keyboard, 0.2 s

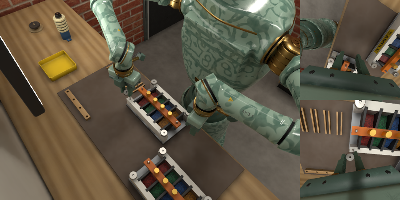R -88 682 514, 0 100 0, 86 0 -52, 24. L 165 661 345, 0 100 -1, -62 -1 -78, 36. Base. Camera 1597, 1 82 57, 100 -1 0

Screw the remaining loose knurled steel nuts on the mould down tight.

R> d9 f4 s3 q4 x5 L> a2 f3 w17 i1 q20
